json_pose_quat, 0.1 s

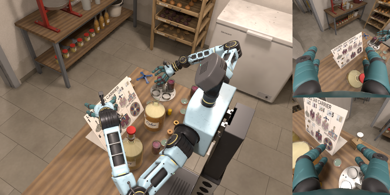R 472 -322 1014, 63 52 -57, 64 -77 0, 74, tips 19 -45 131, 19 45 131, -19 45 131, -19 -45 131. L 471 241 1306, 63 -53 -57, -64 -77 0, 112, tips 19 66 131, 19 -66 131, -19 -66 131, -19 66 131. Base. Camera -41 764 2198, 31 -57 -76, -86 -51 4
{"right": {"position": [0.472, -0.322, 1.014], "rotation": [0.157, -0.833, -0.303, -0.435], "gripper": 0.074, "thumb": [0.019, -0.045, 0.131], "index": [0.019, 0.045, 0.131], "middle": [-0.019, 0.045, 0.131], "ring": [-0.019, -0.045, 0.131]}, "left": {"position": [0.471, 0.241, 1.306], "rotation": [0.157, 0.833, -0.305, 0.435], "gripper": 0.112, "thumb": [0.019, 0.066, 0.131], "index": [0.019, -0.066, 0.131], "middle": [-0.019, -0.066, 0.131], "ring": [-0.019, 0.066, 0.131]}, "base": [0.000, 0.000, 0.000]}

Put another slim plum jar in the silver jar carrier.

{"right": {"position": [0.472, -0.321, 1.015]}, "left": {"position": [0.471, 0.241, 1.305]}, "base": [-0.001, -0.001, 0.002]}
